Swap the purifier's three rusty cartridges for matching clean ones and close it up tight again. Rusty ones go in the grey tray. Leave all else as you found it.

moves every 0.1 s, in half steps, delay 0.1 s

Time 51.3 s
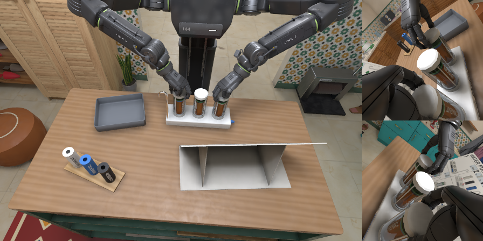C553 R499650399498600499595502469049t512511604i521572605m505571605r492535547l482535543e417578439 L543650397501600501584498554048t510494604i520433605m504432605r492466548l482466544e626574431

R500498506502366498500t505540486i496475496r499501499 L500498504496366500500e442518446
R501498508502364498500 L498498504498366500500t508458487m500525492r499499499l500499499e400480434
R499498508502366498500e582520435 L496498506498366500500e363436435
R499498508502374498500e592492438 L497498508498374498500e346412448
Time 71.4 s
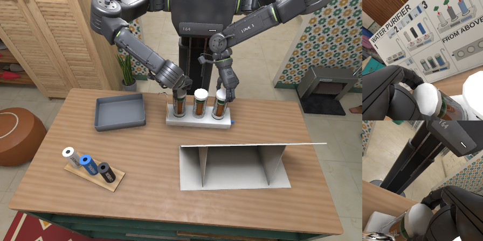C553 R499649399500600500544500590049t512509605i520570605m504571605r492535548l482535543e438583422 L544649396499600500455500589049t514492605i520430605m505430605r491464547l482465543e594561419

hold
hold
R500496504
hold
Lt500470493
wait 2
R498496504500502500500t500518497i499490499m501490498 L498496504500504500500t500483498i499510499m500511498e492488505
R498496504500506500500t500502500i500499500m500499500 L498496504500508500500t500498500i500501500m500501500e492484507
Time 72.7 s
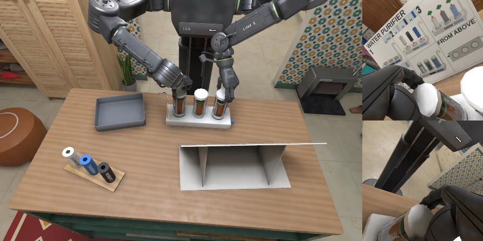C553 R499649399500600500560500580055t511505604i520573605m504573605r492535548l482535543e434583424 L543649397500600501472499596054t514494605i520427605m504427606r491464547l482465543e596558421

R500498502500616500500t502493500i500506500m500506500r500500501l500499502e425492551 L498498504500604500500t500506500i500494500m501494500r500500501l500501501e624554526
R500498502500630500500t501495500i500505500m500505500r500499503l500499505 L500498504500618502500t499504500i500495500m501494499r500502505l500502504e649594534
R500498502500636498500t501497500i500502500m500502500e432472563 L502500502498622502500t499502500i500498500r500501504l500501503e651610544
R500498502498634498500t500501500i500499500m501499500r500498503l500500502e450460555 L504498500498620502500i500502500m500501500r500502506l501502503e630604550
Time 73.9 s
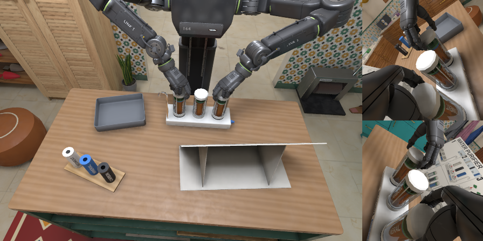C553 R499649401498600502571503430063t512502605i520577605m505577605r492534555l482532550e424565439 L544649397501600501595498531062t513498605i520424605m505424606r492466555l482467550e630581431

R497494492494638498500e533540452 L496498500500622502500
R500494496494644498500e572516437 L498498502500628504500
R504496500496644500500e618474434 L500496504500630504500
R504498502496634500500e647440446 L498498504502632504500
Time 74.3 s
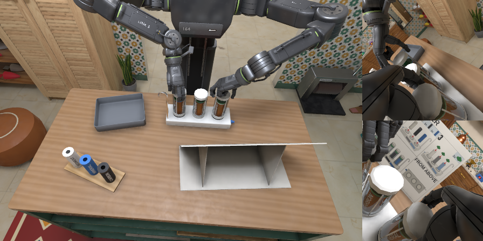C553 R499649399501600502500502400062t512502605i520577605m505576605r492534555l482533550e432569430 L544649396501600500593499463062t513498605i520424605m505423606r492466555l482467550e624589425

R502498504498620502500e658418468 L498498504502630502500e406494438
R498496502498586504500e623432488 L498498504502622500500e400468444
R496496502498550504500 L496498504500610500500e391430455
L498496504498578498500e412430472
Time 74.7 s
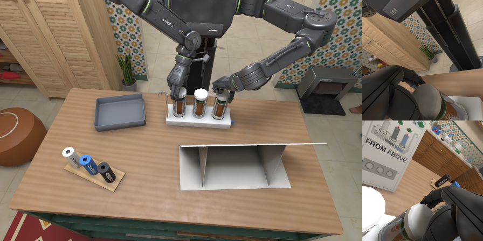C553 R500649399500600500448500415062t512502605i520577605m505576605r492534555l482533550e452558427 L544649397499600501547501412062t513498605i520424605m505424606r492466555l482467550e609586416

L498496502
hold
L502500502500504498500
L502500502
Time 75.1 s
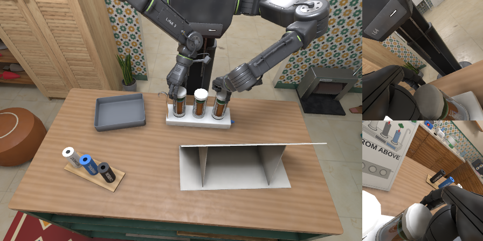C553 R499648399500600500445500416062t512502605i520577605m505576605r492534555l482533550e454558427 L543649397500600500530500404062t513498605i520424605m505424606r492466555l482467550e603579414

hold
hold
hold
R498500502
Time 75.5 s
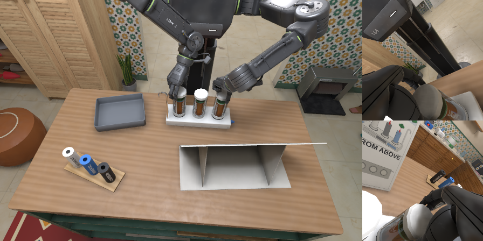C553 R499649399500600500446500416062t512502605i520577605m505576605r492534555l482533550e454558427 L543649397500600500529500404062t513498605i520424605m505424606r492466555l482467550e603580414

L498498502
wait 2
Rt500504500i500496500m500496500e504494502 Lt499496500i500505500m500504500
Rt500505500i500495500m500495500e508488503 Lm500505500
Rm500495500 Lt500495500i500505500
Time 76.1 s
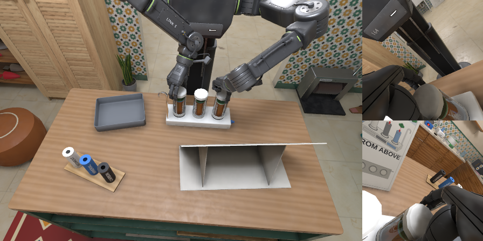C553 R499649399500600500446500416056t512504605i520574605m505573605r492534555l482533550e454557427 L543649397500600500529500404056t513496605i520428605m505426606r492466555l482467550e603580414

R500500502500498500500t500505500i500495500m500495500 L500500502500498500500t500501500i500505500m500505500
Rt500499500i500495500m500495500 Li500505500m500505500
R498498502500494500500t500501500i499500500m500499500 L500498504500494500500i499500500m500505500
R498498502500472500500t501513500i499495500m500495499r500500499l500500499 L500498502500472500500t500494500i500503500m500503499
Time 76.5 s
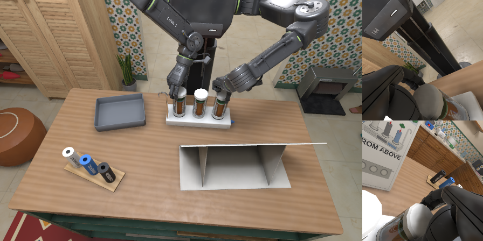C553 R499649399500600500447500415054t512505604i520571605m505571606r492534555l482533550e455556427 L543649397500600500531500405054t512497605i520430605m505431606r492466555l482467550e603580414

R500498502500446500500t502527496i499489499m500489497r500500498l501500498e459494515 L500498502500444500500t501481499i499508499m500508498r500500498l500499498e535494518
R500498504500412498500t502534493i499484498m500485496e411520520 L500500502500410500500t502469495i499515498m500513496l501500498e568506530
R500498504500386498500r500500497l501500498e361558527 L500498502498386500500t503467494i499516498m500516496r500500497e591516544
R500498504500372498500t502533492i499483498m500483496l501500498e330596537 L500498502500370500500t504466493i498517497m500517495l501500498e602522555
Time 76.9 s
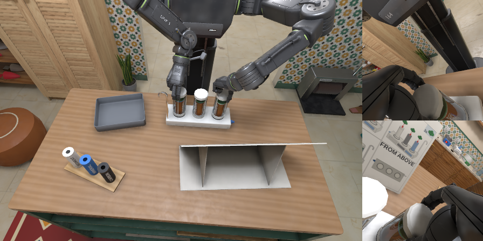C553 R499649399500600501485501401050t513508605i520571605m505570605r492533553l483533548e443559430 L543649396501600500567499425050t511494604i520431605m505431605r492466553l482467548e612580418

R500498502500366498500r500500498e341602550 L500496502500364500500r500500498
R498498502500366500500r500500498l500500498e373586554 L500496504500364502500i498518497r500500498l500500498e572480559
R498498504500370498500r500500498l500500498e409564548 L502498504498366502500m499517496r500500498l500500498e548460553
R498498504498384498500 L500498504498382504500
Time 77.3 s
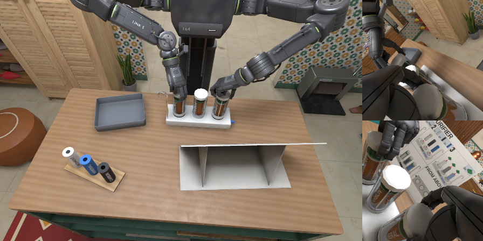C553 R499649399498600501557502418049t512509605i521571605m505571605r492533550l483533546e420573438 L543649396502600500600498493049t511493605i521431605m505431605r492466551l482467546e625578428

R500498502498402496500t502530493i498481498r500500498l500500498e479516515 L500498504498400504500t505468493r500500498l500500498
R500498502500414496500e484528505 L500498506500414502500e473422514
R500498502500416498500e484562495 L501498510500416500500e488468507
R500498502502406498500 L499498508500406500500r500499498l500499499e510520497
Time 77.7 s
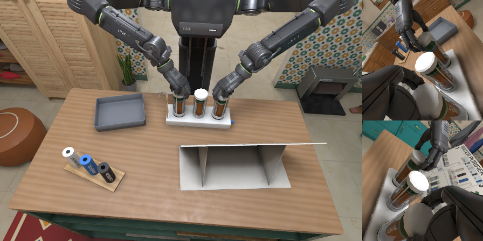C553 R499649399499600499591501459049t513510605i521572605m505571605r492533549l482533544e416578440 L543649396501600501589499546049t511493604i520431605m505431605r492466549l482467544e623566431

R500498504502394500500i497481497m500481496r499501499l500501499 L500498506498392500500e507544484
R500498506502382500500 L500496504496378502500
R500498506502372498500 L498496504496368500500t508469494m500519495r500499499l500499499e448522447
R498498506504366498500e570536435 L496496504496364500500e412500436
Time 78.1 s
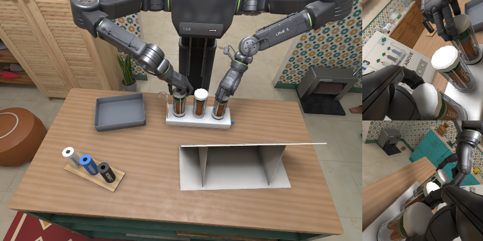C553 R499649399499600499598502521049t513510605i520572605m504571605r491534548l482534543e419589435 L544649396500600502543499590049t512492604i520430605m505430605r492465547l482466543e622573427

R498498506504364498500t500530493r500501499l500501500e588510430 L496496504498364500500e372456440
R498498506504374500500e596478436 L496498506498374498500e351428456
R498496506502390500500e599450445 L496496506498390496500e348414476
R498496504502426502500e576450463 L496496506498426496500e387436491
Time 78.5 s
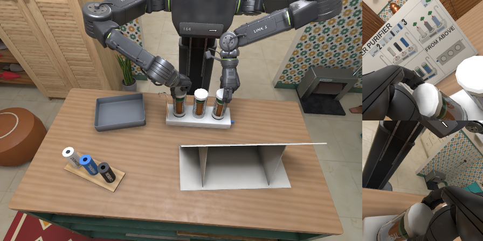C553 R499649399501600499560500580049t511509604i520571605m504571605r492535547l482535543e432587425 L544649396498600501473499596049t512492605i520430605m505430605r492465547l482465543e601564420

R498496504500460502500 L496496504498460496500
hold
hold
hold
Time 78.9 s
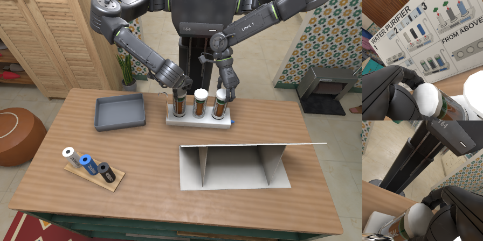C553 R499648399500600499545500589049t510509604i520571605m504571605r492535547l482535543e438583423 L544648396499600500456500590049t513492605i520430605m505431605r492465547l482465543e593559419

Rt504531493r500501500
Rt502516498i499491499m501490498 Lt502484498i499510499m500510498
Rt499500500i500499500m500499500r500499500 L494496504500504500500t500499500i500500501m500501500e492490505
R496496504500498500500t500499500i500501500m500501500r500499500 L494496504500512500500t500501500i500499500m500499500e496488506
Rt500499500i500502500m500501500 L496498504500528498500t500501500i500499500m500499500
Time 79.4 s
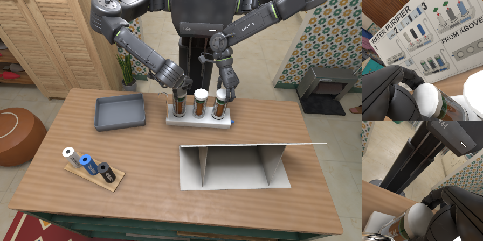C553 R499648399500600499544501590053t510507604i520573605m504573605r492535547l482535543e438583423 L543648397499600500458500591053t512494604i520428606m504428606r492465547l482465543e593558420

R498490504502502500500t500499500i500502500m500502500 L496498502500552498500t500502500i500499500m500499500
R500480504502510500500t501498500i500502500m500502500e498486504 L498498502500578498500t500503500i500498500m500499500
R500466504500514500500t502490499i500507500m501508500r500500503l500500501 L498498504500602500500t500506500i500494500m501494500r500500502l500500502e618546524
R500452504t502488500i500511501m501512500r500499503l500499505 L500500506500620500500t500504500i500496500r500501503l500501502e654586532
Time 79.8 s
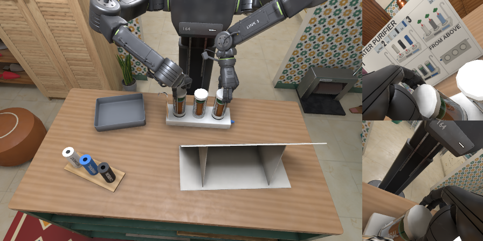C553 R499646399500600500547500588059t511504604i520576605m504576605r492534548l482535543e437581423 L543648397500600501494499600059t512497605i520425605m504426606r492465547l482465543e602558423

R502436502500508500500t502491500i500508500m501508500r500499506e503454512 L502500504500632502500t500502500i500499500r500501506l501502505e665614543
R502420500500506500500i500502500m501502500l500499502e513430515 L506500500500636502500m500501500l500501503e642610551
R500420498502516500500t501500500i500498500l500500501e509424521 L506498500498634502500t500499500e603586547
R498436498500534500500t500501500i500500499r500500502l500500501e494442526 L504498500498626502500r500500502l500500501e558546532
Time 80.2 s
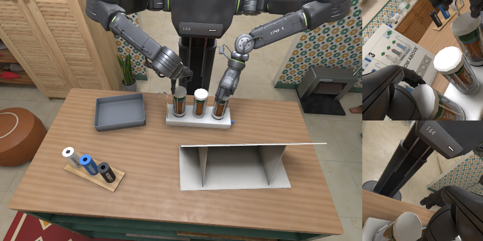C553 R499634399500600500552500585074t513495604i520580607m505583606r492533553l481533547e437571426 L543649397502600502564497577062t512499604i520424605m505423606r492466553l482467547e625575429

R494456496500552500500i500502498e472474528 L500496498498620504500l500500501e529536512
R492472495500572500500i500503498r500500502l501499502e448498531 L496496496498616504500r500500502e516558499
R492480495502588500500i500503498e430516539 L496496496498618506500l500500501
R494486494502602500500i500504498l501500501e421528545 L496496500500624504500l501500502
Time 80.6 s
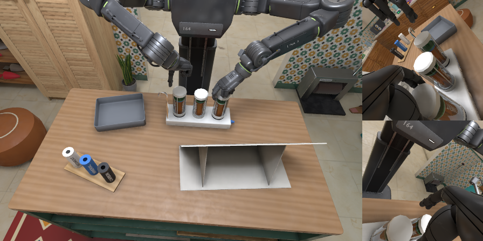C553 R499629398500600499575501567072t512496604i520579607m506583606r492533555l482533549e433568430 L543649397502600500596498528062t512498604i520424605m505424606r492466555l482467548e629580431

R496490494500612500500i500504498l500500501e423520553 L498496502502632504500
R494492494500618498500i500504498e438494558 L496496504502638504500
R494492494498622498500i501503498e456466561 L496496504504640504500e418528435
R494494494498622498500i501503498e472454556 L496498504502642502500e399496432
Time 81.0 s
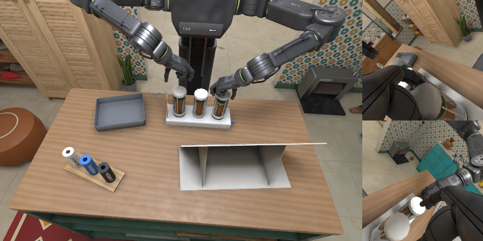C553 R497627396498600500600502500072t512496604i519579607m506583606r492533556l482533550e420568441 L543648396501600499585499447062t512498605i520424605m505424606r492466555l482467550e621590423

R496496494498622498500i501503498e487452547 L496498506502642500500e376446438
R496500494498618498500i500504498e500458532 L496498504502634500500e351388452
R496504494498612498500i500504498e505474514 L498496504502618498500e332354473
R498506494498594496500i500504498e506496496 L502494500500584498500e357376491
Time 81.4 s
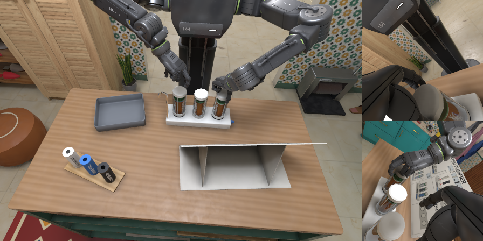C553 R496628395499600501578502437072t512496604i520579607m506583606r492533556l482533550e418561447 L542649397499600501524501403062t513499604i520424605m505424606r492466555l483467550e600577414

R498508494496574498500i500503498 L506494498t500499500
R500506494496548498500i500503498 L506496498498520498500
R504504496498526500500i500503498 L506498500
Ri501504498 L506498502500502498500
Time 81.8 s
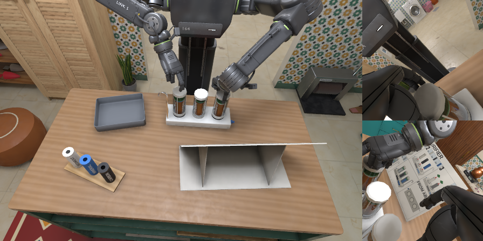C553 R496629394500600500553500415072t512496604i519579607m506583606r492533556l482533550e419561446 L543648397499600500504500400061t513498604i520424605m505424606r492466555l483467550e590568414

R502500502i501504498 L502498502
Ri501504498
Ri500504498
Ri500503498
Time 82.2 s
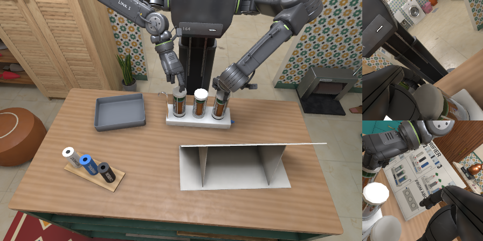C553 R496629394500600500552500414072t512496604i520579607m506583606r492533556l482533550e419561446 L543648397500600500504500400061t513498604i520424605m505424606r492466555l483467550e589568414

Ri500503498
Ri500503498 L504500502
R504500504i500504498 L504500502
Ri500504498
Ri501504498
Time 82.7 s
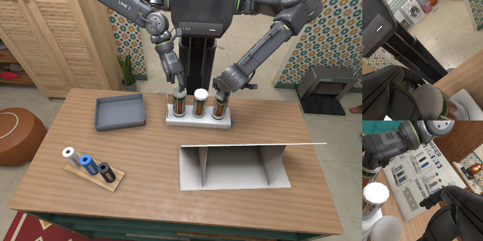C553 R496629394500600500552500414072t512496604i519579607m506583606r492533556l482533550e420561445 L543648397500600500504500400061t513498604i520424605m505424606r492466555l483467550e590568414

Ri501504498
Ri501503498
Ri500503498
Ri500503498 Lt500496500i500504500m500504500
Ri500504498 Lt500495500i500505500m500505500
Ri500504498 Lt500495500
Ri500504498 Lt499500500i500505500m500505500
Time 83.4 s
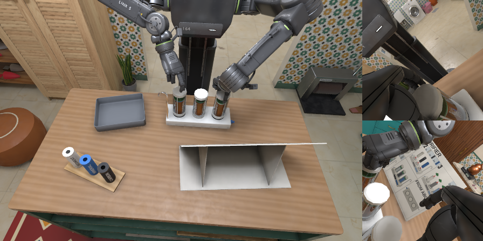C553 R496629394500600500552500414072t512496604i520579607m506583606r492533556l482533550e420561445 L543648397500600500504500400055t513495604i520428605m505427606r492466555l483467550e590568414

Ri500504498 L502498504500498500500i500505500m500505500
Ri500503498 Li499500500m500505500
Ri501503498 L502498502500490500500t501489500i499503500m500503499
Ri501503498 L500498500500466500500t502476498i499508500m500508498r500500498l500500498e534516502
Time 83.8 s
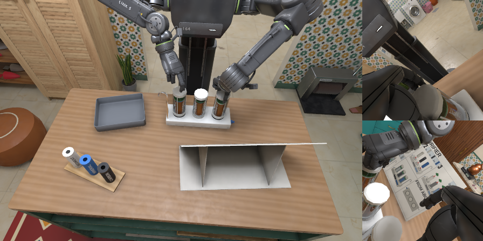C553 R496629394500600500552500414072t512496604i519579607m506583606r492533556l482533550e420561445 L543648397500600500505500400054t512496604i520430605m505431606r492466555l483467550e590568414

Ri501504498 L500498500498434500500t503465493i499515498m500513496e569532506
Ri500504498 L502498502498400500500i499516498m500515496r500500497e609550517
Ri500504498 L502498504500376500500t502467492i498518497m500517495l500500498e634564531
Ri500504498 L502496504500362502500m500517496r500500498e641568547
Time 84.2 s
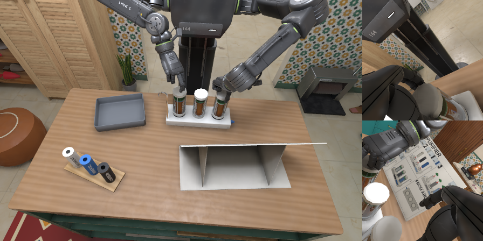C553 R496629394500600500552500414072t512496604i520579607m506583606r492533556l482533550e420561445 L543648396501600499542499409049t513492605i520430606m505430605r492466553l482467548e605574417

Ri500504498 L502496504500358502500r500500498l500500498e630558558
Ri500503498 L502494502500356502500t504467493r500500498l500500498
Ri500503498 L502494502500360502500e582498563
Ri501503498 L502494502498372502500r499500498l500499498e556478552
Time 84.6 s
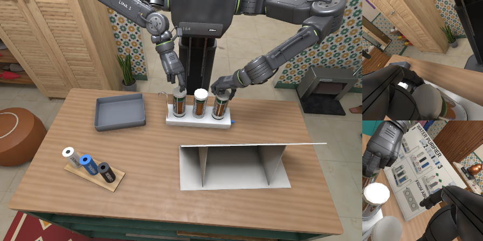C553 R497629394500600500552500414072t512496604i519579607m506583606r492533556l482533550e420561445 L543648396502600500594498467049t511492604i520430605m505430605r492466551l482467545e623579426

Ri501504498 L500494504498386504500
Ri501504498 L502494504498396504500e504442528
Ri500504498 L502494506500402502500t504468493r500499498l500499499e497458516
Ri500503498 L500494506500404502500
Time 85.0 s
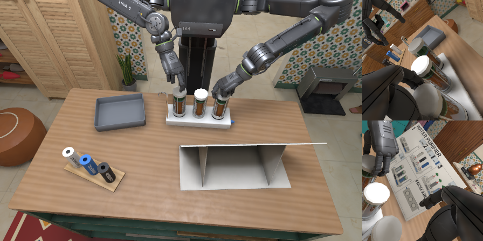C553 R496629394500600500552500414072t512496604i520579607m506583606r492533556l482533550e420561445 L544648396501600501595499532049t513492605i520430605m505430605r491466549l482466544e626572432

Ri500503498 L500494506498398500500
Ri500503498 L500492504496384500500
Ri500504498 L500492504496368500500e455514455
Ri500504498 L500490504494358502500e420496439
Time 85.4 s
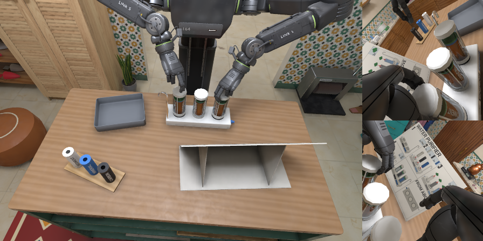C553 R497629394500600500552500414072t512496604i519579607m506583606r492533556l482533550e420561445 L544648396501600502560497580049t512491605i520429605m505429606r492465548l482465543e625574429

Ri500504498 L498490504494360500500e384460435
Ri501504498 L498490504496372498500e358424449
Ri501504498 L498490504496396498500e362410471
R498498504i501503498 L498490504496434496500e403436486
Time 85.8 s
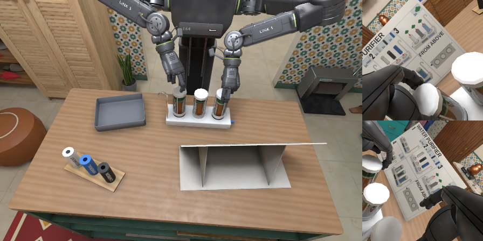C553 R497629394500600500552500414072t512496604i520579607m506583606r492533556l482533550e420561445 L544648396498600502488498599049t513492605i520429605m505429606r492465548l482465543e606566420

Ri500503498 Le448464497
Ri500503498
Ri500504498
Ri500504498
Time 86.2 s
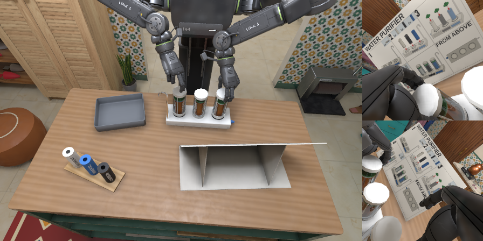C553 R497629394500600500552500414072t512496604i520579607m506583606r492533556l482533550e420561446 L543648397499600500467499594049t513491605i520429605m505429606r492465548l482465543e599562420

Ri500504498
Ri500504498 L500490504500496498500
Ri501503498 L500488504500492498500e486484503
Ri501503498 L500486504498488498500e478476505
Ri501503498 L498484504498486498500e474472506
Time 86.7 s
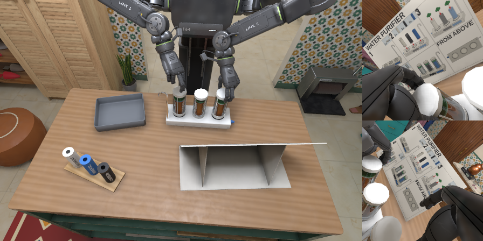C553 R497629393500600500552500414072t512496604i520579607m506583606r492533556l482533550e420561446 L544647397499600501465499593049t513492605i520429605m505429606r492465548l482465543e597560420

Ri500504498 Le480480505
Ri500504498
Ri500504498 Lt502468492i498518497r500499499
Ri500504498
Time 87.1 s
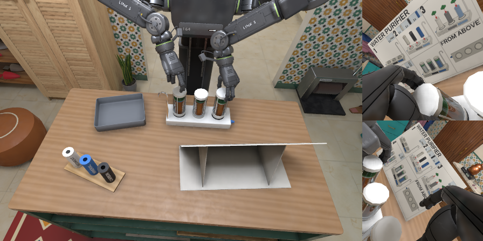C553 R496629394500600500552500414072t512496604i520579607m506583606r492533556l482533550e420561445 L543646397500600500460500591049t514492605i520430605m505430606r492465548l482465543e595558421

Ri500503498 L502500498500500500500
Ri500503498
Rt500505500i500504498m500496500 L502492500e498490506
Rt500510500i501499498m500491500 L502472504e495468520
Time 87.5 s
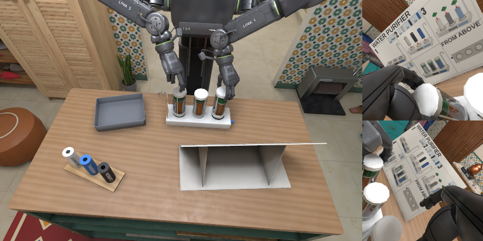C553 R496629394500600500552500414072t512496604i519579607m506583606r492533556l482533550e420561445 L543646396500600500460500591049t513492605i520430605m505430605r492464547l482465543e595558421

Rt500512500i501497498m500489500 L502444504e496444538
Rt500512500m500489500 L502408504e500418562
Rt500510500i500493499m500488500 L500384502e509416576
Rt500504500i500489500m500495500 L500374502e521430575
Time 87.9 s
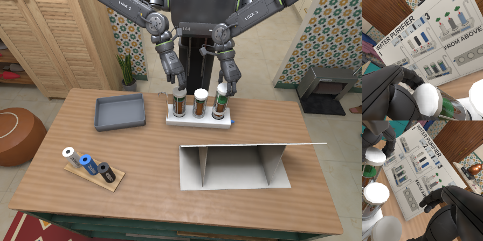C553 R496629394500600500552500414051t513510605i520576605m506571606r492533556l482533550e420561445 L544636397500600500460500591049t513492605i520430605m505430605r492464547l482465543e595546429

Rt500503500i500489500m500495500 L506384500e530454562
Rt500502500i500495500 L519408491e541476547
R510500501t500501500m500497499 L543432477e554494537
R530502502t501511498i499496499m500494498r500501499l500500499 L575454459e574514531
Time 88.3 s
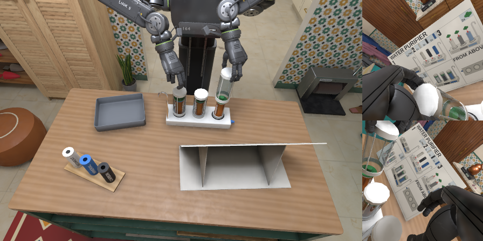C553 R496629394500600500552500414038t513514605i520565605m506564606r492533556l482533550e420561445 L545618396500600500460500592049t513492605i520430605m505430605r492464547l482465543e602540439

R560506502t500500499i500499500m500499500r500501500l501500500 L607466443e590530530
R598510504500502500500t500499500i500499500m500501500 L628478432t501467492i499516498m500516496e604548527
R631514504500504500500 L637486425e602560525
R655518506500506500500t500498501 L641496423e594564524
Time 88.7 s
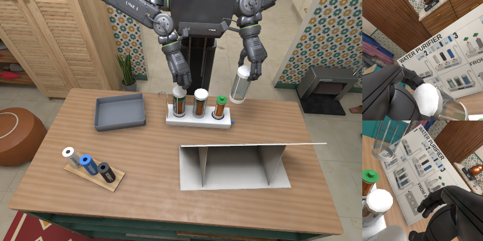C553 R507630394500600500551500414035t513516604i520564605m506563605r492534556l483533550e431559437 L561612386499600500460499592049t513492605i521430605m505430605r492464547l482465543e618546444

R665520505500506500500 L639502425e578562523
R669520507500506498500 L634506427e567564518
R669520507498506498500 L618508436e557566508
R667522509498506498500 L595510450
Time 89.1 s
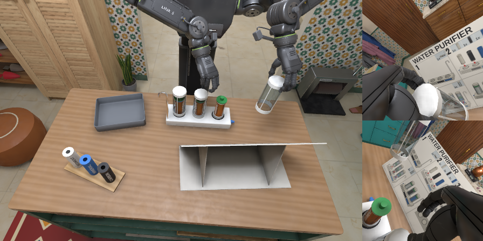C553 R533634394499600501548501412036t513515605i520564605m506563605r492534556l483533550e457559425 L584613373499600501460499592049t512492605i521430605m506430605r492464547l482465543e631557447

R665524507498506498500e652558460 L566512466
R661524508498506498500e634598459 L537508482t504467493
R645520507e616614466
R615518507e591606478
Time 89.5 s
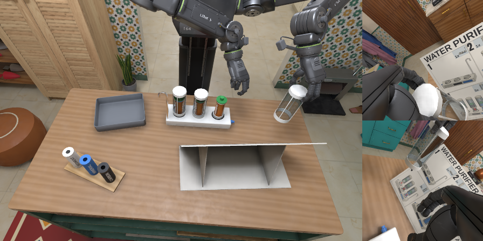C553 R561638395499600501545501411036t513515605i520564605m506563605r492534556l483533550e481571419 L595615367499600500460499592049t513492605i521430605m506430605r492464547l482465543e634562448

R578514505e565578490
R542508503498502498500e538548496
hold
hold
